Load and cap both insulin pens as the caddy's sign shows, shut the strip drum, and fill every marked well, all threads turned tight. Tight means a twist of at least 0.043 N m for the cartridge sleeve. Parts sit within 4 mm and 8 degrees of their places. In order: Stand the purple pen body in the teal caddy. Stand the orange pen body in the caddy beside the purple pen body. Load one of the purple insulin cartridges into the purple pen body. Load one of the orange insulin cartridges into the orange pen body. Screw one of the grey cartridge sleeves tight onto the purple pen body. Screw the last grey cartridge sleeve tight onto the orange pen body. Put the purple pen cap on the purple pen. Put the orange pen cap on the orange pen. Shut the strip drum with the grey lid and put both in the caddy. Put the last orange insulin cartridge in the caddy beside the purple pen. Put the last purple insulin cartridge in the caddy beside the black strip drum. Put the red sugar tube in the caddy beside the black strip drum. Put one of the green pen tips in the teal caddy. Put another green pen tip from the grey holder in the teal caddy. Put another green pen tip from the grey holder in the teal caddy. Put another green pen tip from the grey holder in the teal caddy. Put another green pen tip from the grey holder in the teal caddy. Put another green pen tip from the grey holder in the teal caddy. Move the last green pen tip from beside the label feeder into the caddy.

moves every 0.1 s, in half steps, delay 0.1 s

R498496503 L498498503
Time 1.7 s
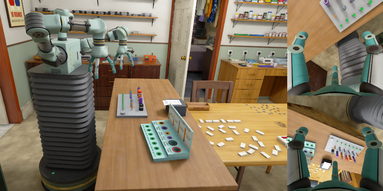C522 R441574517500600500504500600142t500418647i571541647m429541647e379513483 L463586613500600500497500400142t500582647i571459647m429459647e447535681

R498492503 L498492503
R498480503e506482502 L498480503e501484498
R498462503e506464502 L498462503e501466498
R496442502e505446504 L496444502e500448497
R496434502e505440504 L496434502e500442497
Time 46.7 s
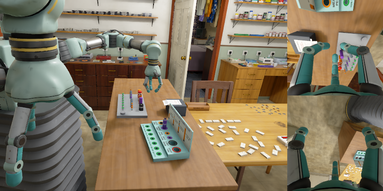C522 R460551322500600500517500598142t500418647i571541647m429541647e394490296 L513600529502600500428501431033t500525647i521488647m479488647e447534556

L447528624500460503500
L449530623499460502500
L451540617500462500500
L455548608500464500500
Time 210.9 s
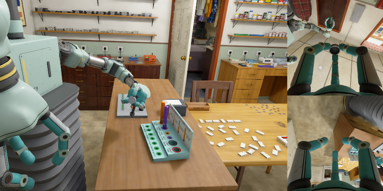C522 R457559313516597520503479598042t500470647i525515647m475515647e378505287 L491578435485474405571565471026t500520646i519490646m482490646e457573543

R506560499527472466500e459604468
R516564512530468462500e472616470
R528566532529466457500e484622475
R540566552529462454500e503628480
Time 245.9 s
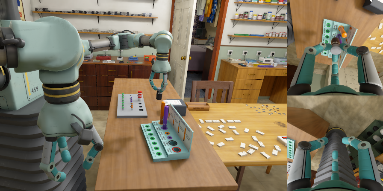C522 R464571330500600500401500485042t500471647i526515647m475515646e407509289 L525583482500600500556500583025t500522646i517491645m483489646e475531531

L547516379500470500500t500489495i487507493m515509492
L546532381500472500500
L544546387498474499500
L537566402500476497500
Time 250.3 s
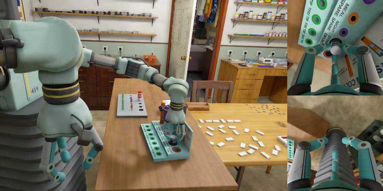C522 R464571330500600500401500485042t500471647i526515647m475515646e407509289 L539629447501600500529500596025t500522646i517491646m483489646e488560496

L499502502
hold
hold
hold
Lt500495498i493504497m508505496
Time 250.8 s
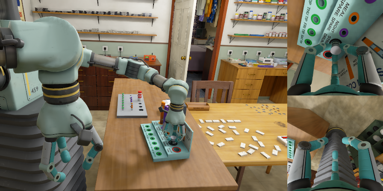C522 R464571330500600500401500485042t500471647i526515647m475515646e407509289 L540630447501600500529500596025t500522646i517491646m483489646e488561496

L496498502500502500500t500499500i499500500m501500500
Lt500501500i501499500m499499500
Lt500502500i502498500m498499500
L498494503t500504500i503498500m497498500
L499488502
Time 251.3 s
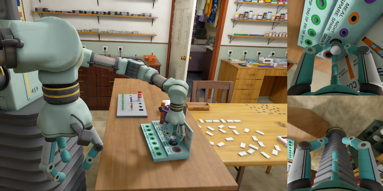C522 R464571330500600500401500485042t500471647i526515647m475515646e407509289 L539630447501600500530500595031t500525646i519489646m481488646e488561496

L499474502t500502500i503498500m497499500
L499460502i503498500
L498440503m498499500
L498420503t500496500i497501500m502502500
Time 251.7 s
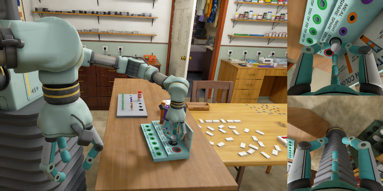C522 R464571330500600500401500485042t500471647i526515647m475515646e407509289 L540624447501600500530500595037t500527646i523487646m478487646e489557496

L496396502500502500500
L496378505t500496500
L491374511500508500500t500495500i497502500m503502500
L488384518500512500500t500499500i499501500m501501500
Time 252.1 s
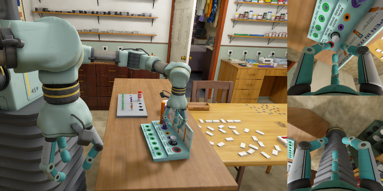C522 R464571330500600500401500485042t500471647i526515647m475515646e407509289 L539605447501600500532500595029t500522646i519489646m481489646e490546499

L480402528500522500500t500495498i494504498m506504498
L477418538498528499500t500499500i499500500m501500500
L471440546498536499500t500495499i494503498m505503498
L468458554498540499500t500501501i501499501m499499501
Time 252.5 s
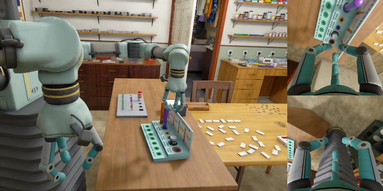C522 R464571330500600500401500485042t500471647i526515647m475515646e407509289 L536590452502600499546500589021t500519646i516491645m484491645e488536506

L464474558498544499500t500498499i497502499m503502499
L464482558498546499500t500502501i503499502m498499502
L464488558497546500500i502499501
L464490558497546500500
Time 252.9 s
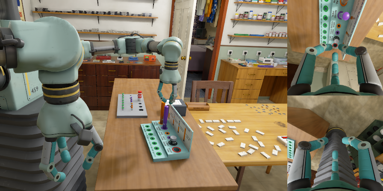C522 R464571330500600500401500485042t500471647i526515647m475515646e407509289 L531587461503600498565500576020t500519646i515491646m484491646e484534515

L466494559497544500500
L466496559497544498500
L464498558496544499500
L464500558497546500500
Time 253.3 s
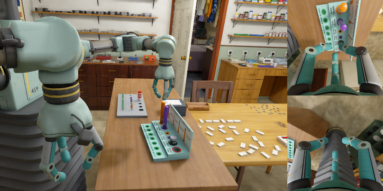C522 R464571330500600500401500485042t500471647i526515647m475515646e407509289 L525587472502600495585501553023t500520646i517490646m483490647e477533528

L465504557497546500500
L465508557497546500500
L465512557497546500500
L464514558497546500500
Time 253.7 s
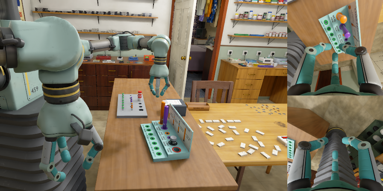C522 R464571330500600500401500485042t500471647i526515647m475515646e407509289 L519588482500600493596502528023t500520646i517490646m483490647e470533537

L465516557497546500500
L465516557497544500500
L465518557499544502500
L464520558499544502500
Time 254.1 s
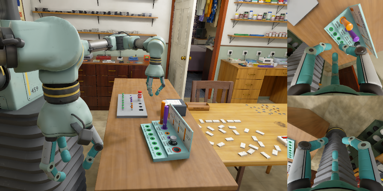C522 R464571331500600500401500485042t500471647i526515647m475515646e407509289 L513591491498600491600502501023t500520646i517490646m483490647e463534545

L465520557497546500500
L465520557497546500500
L465522557497546500500
L464522555498546503500
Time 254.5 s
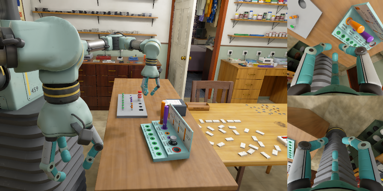C522 R464571331500600500401500485042t500471647i526515647m475515646e407509289 L508595501495599491596502474023t500520646i517490646m483490647e455536551

L464522555498546503500
L464520555498546503500
L465520557499546502500
L465520557499546502500
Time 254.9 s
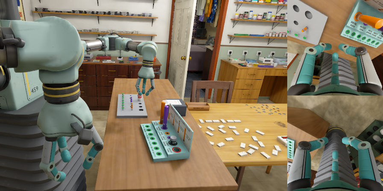C522 R464571331500600500401500485042t500471647i526515647m475515646e407509289 L502599511491599491586503448023t500520646i517490646m483490647e448537556

L465520557499546502500
L465520557499544502500
L466522555500544503500
L466522555500546503500
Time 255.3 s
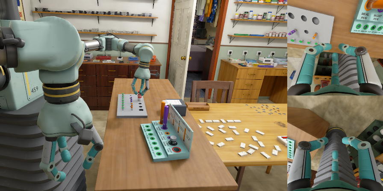C522 R464571331500600500401500485042t500471647i526515647m475515646e407509289 L496603521488599493569504427023t500520646i517490646m483490647e442538560

L465522554500546503500
L465524554498546503500
L465530554500544503500
L465536554500544503500
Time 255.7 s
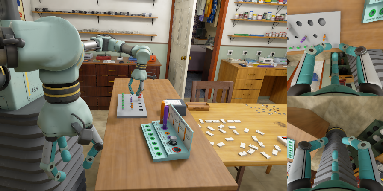C522 R464571331500600500401500485042t500471647i526515647m475515646e407509289 L490608531484599497546504412023t500520646i517490646m483490647e436540562

L470538548500540503500
L473538540500534503500
L479532529499526502500
L484526520500518500500
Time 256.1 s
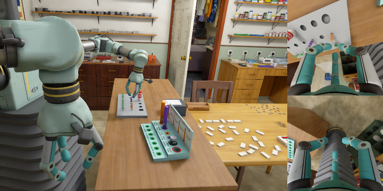C522 R464571331500600500401500485042t500471647i526515647m475515646e407509289 L486615538482598500526505404023t500520646i517490646m483490647e432541564

L490514513
hold
hold
L498498499
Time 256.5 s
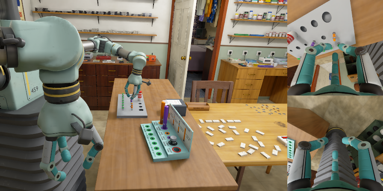C522 R464571331500600500401500485042t500471647i526515647m475515646e407509289 L485617540483598501522505403023t500520646i517490646m483490647e431542564

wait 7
L498496496
hold
hold
L497498498
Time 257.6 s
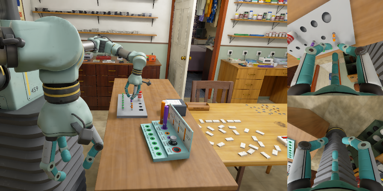C522 R464571331500600500401500485042t500471647i526515647m475515646e407509289 L485617540483598501522505403023t500520646i517490646m483490647e431542564

hold
L497498498
L498498499
L500506500
L502518501500502500500
L500532500
L500544500
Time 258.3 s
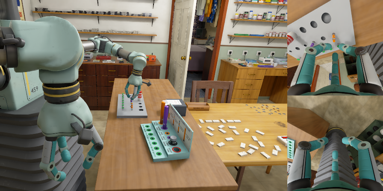C522 R464571331500600500401500485042t500471647i526515647m475515646e407509289 L485619540482598501522505403023t500520646i517490646m483490647e432542564

L497550500
L497552500t500496500i497502500m504502500
L498544499t500495500i496502500m505503500
L498534499t500495500i496502500
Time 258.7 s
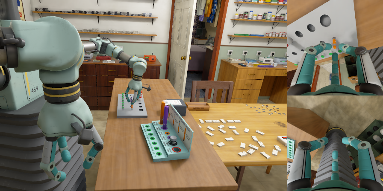C522 R464571331500600500401500485042t500471647i526515647m475515646e407509289 L485628540482598501522505402020t500518647i516491646m484491647e435544563

Lt500495500i496502500m505503500
L496506499t500495500i496502500m504502500
Li496502500
Lt500498498i496502498m505503497
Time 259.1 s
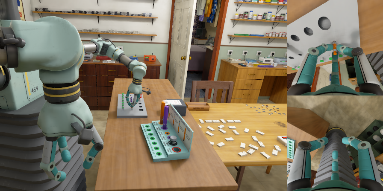C522 R464571331500600500401500485042t500471647i526515647m475515646e407509289 L485632540482598501522505402010t500512647i512493647m489494647e435545563

Lt500495496i492505495m509505494
L498498499t500493496i491506494m510506493
Li491505494m510505494
L498494499i490505495
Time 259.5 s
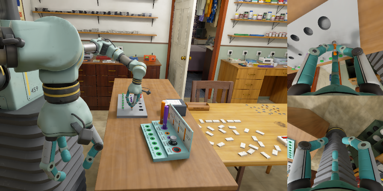C522 R464571331500600500401500485042t500471647i526515647m475515646e407509289 L485632540483598501522505402007t500512646i511494646m490495646e435545563

L498482499
L498464499
L501444496500502500500
L503426490500506500500
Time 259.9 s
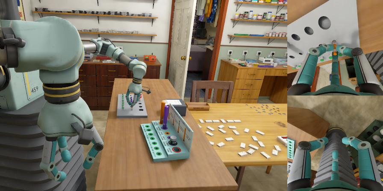C522 R464571331500600500401500485042t500471647i526515647m475515646e407509289 L485629540483598501521505402007t500511646i511494646m491495646e434544563

L512412479500512500500
L519404467500520500500
Re504502501 L529410454500528500500e539472483
L536420445500534500500
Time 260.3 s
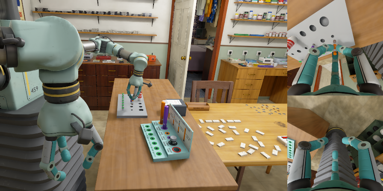C522 R464571331500600500401500485042t500471647i526515647m475515646e407509289 L487616537483599502516504401007t500511646i511494646m491495646e434542563

L541436436502538501500
L545448431502542501500
L544458428500544500500
L547462428499544502500
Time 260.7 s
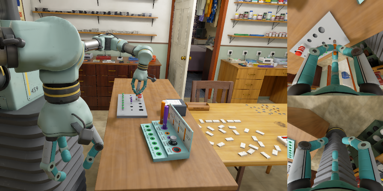C522 R464571331500600500401500485042t500471647i526515647m475515646e407509289 L494605527483598506494505400007t500511646i511494646m491495646e444537559

L547464428499544502500
L547464428500546500500
L546464426498546499500
L546464426498546499500
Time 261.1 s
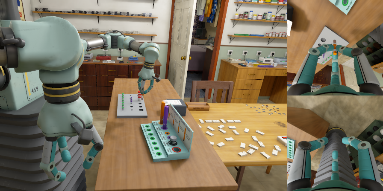C522 R464571331500600500401500485042t500471647i526515647m475515646e407509289 L504598513485598510464504407007t500511646i511494646m491495646e458531548

L546462426498544499500
L547462428500544500500i490505494m508505496
L547464428500544500500
L546466429500546500500
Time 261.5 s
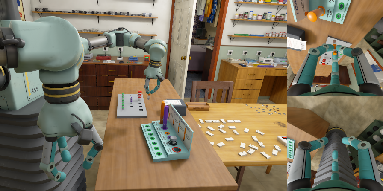C522 R464571331500600500401500485042t500471647i526515647m475515646e407509289 L513592500488598513441504420007t500511646i511494646m490495646e468526538

L546466429500546497500
L546466429500546497500
L544470428498544499500
L546476429500544500500
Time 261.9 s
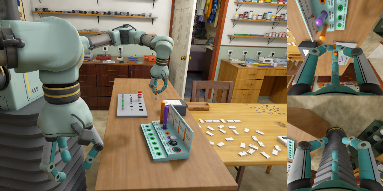C522 R464571330500600500401500485042t500471647i526515647m475515646e407509289 L521586488493598516421504439007t500511646i510494646m490495646e476521526

L546484429500544500500
L545496431500544500500
L540518437500540500500
L535540446498534499500
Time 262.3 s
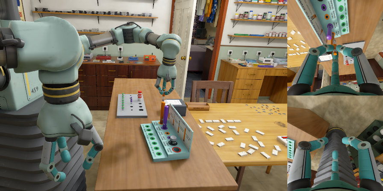C522 R464571330500600500401500485042t500471647i526515647m475515646e407509289 L530584475497598517408504462007t500511646i510494646m490495646e482519514

L527566460500526497500
L518586471500520497500
L510608485500512500500
L503618492500506500500
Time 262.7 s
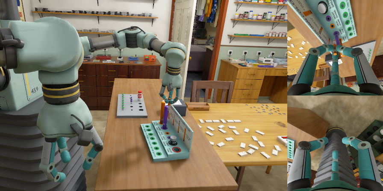C522 R464571330500600500401500485042t500471647i526515647m475515646e407509289 L535596468500598518403504477007t500511646i510494646m490495646e486527508

L500614500
L497600500
L496576502
L496554502
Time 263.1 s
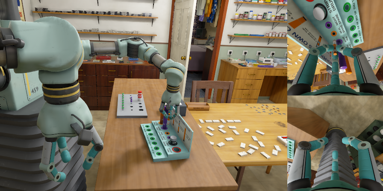C522 R464571330500600500401500485042t500471647i526515647m475515646e407509289 L535616467500598518402504478007t500511646i510494646m490495646e488539506

L496530502
hold
hold
hold
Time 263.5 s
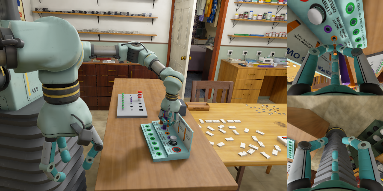C522 R464571330500600500401500485042t500471647i526515647m475515646e407509289 L535622467500598518403504478007t500511646i510494646m490495646e488541506

hold
hold
L499496504
L498496506
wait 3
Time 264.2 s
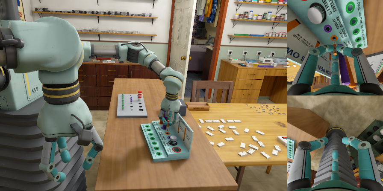C522 R464571330500600500401500485042t500471647i526515647m475515646e407509289 L535621468500598518403504478007t500511646i510494646m490495646e488541506

Lt500493496i491506494m509505495
hold
hold
L499500502497500500500
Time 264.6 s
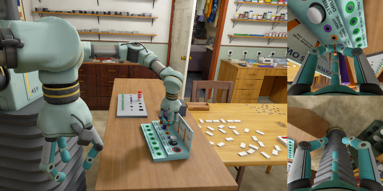C522 R464571330500600500401500485042t500471647i526515647m475515646e407509289 L535621468500598518403504478007t500511645i511494646m490495646e488541506

L499506502494500501500
L500510503492500501500
L499512502
L499512502
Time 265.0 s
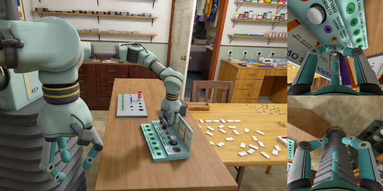C522 R464571330500600500401500485042t500471647i526515647m475515646e407509289 L535623468500599515403503478007t500511645i511494646m490495646e487542507

L497512500
L497512500
L497512500
L497512500
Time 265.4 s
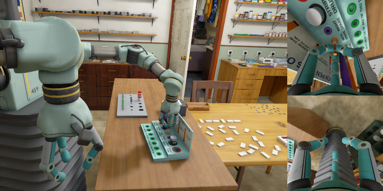C522 R464571330500600500401500485042t500471647i526515647m475515646e407509289 L535626468500599514403503478007t500511645i511494646m490495646e487544507

L498512503
L498512503
L496512502
L497512500
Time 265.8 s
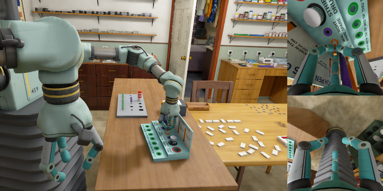C522 R464571330500600500401500485042t500471647i526515647m475515646e407509289 L535628468500599514403503478007t500511645i511494646m490495646e487546507

L497512500
L499510502
L499510502
L498510503
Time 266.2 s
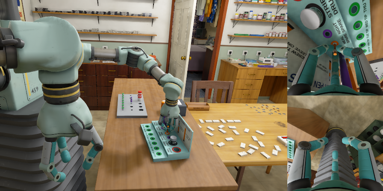C522 R464571330500600500401500485042t500471647i526515647m475515646e407509289 L535630468500599514402503478007t500511645i511494646m490495646e487547506

hold
L496502502
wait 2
L497498500499502502500t500495498i494504497m506503497
Lt500499499i498501499m501501499
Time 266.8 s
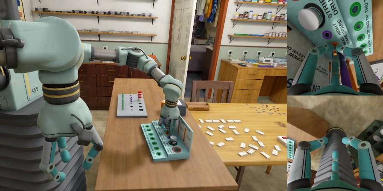C522 R464571330500600500401500485042t500471647i526515647m475515646e407509289 L535632468500599514402503478007t500511645i511494646m490495646e487548506

Lt500501500i501499500m499500500
L499496502500502500500t500502500i502499500m498499500
L498494503t500503500i503499500m497498500
L498488503i502499500
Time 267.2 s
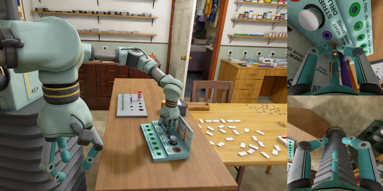C522 R464571330500600500401500485042t500471647i526515647m475515646e407509289 L535632468499599513402502479011t500513646i512493646m488494646e488548506

L498476503m497498500
L499460502t500502500i501499500
L497440500e499472504
L497420500t500502501i501499501e499460507
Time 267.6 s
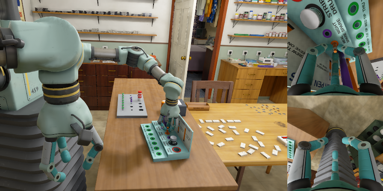C522 R464571330500600500401500485042t500471647i526515647m475515646e407509289 L535629468499599514402502479016t500516646i514492646m486492646e487546506

L496396502e497448510
L498380503t500503501i502498501m498498501e496430505
L495368506500498500500m498498500e493422505
L494370511500496500500i502499500e491424505
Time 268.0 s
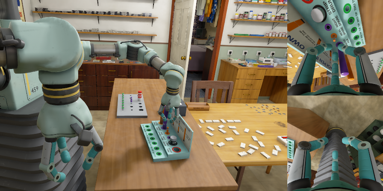C522 R464570330500600500401500485042t500471647i526515647m475515646e407509289 L536610468500599513402503480020t500518647i516491647m485491647e486533509

L487382520500490500500
L484394530499484502500
L474420546497474500500
L468442559497468500500
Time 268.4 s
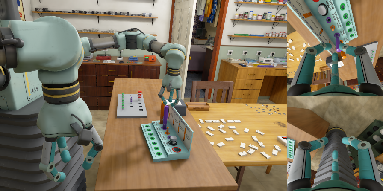C522 R464571330500600500401500485042t500471647i526515647m475515646e407509289 L534590471499599513404502473023t500520647i517490647m483490646e483523514

L462466570497462500500
L459482574497458500500
L455498579497456500500
L457502580498456499500
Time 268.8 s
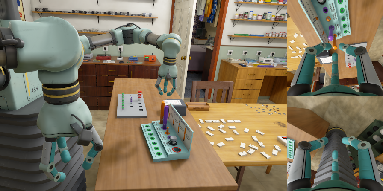C522 R464571330500600500401500485042t500471647i526515647m475515646e407509289 L527585483496599510412502452023t500520647i517490647m483490646e476521526

L455508582498456499500
L457512580498454499500
L455516579496454499500
L455518579496454499500
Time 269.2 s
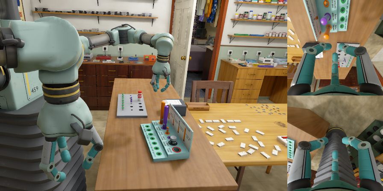C522 R464571330500600500401500485042t500471647i526515647m475515646e407509289 L520586496495600508428502430023t500520647i517490647m483490646e467524538

L455522579498456499500
L455524579498456499500
L455526579498456499500
L455526579497454498500
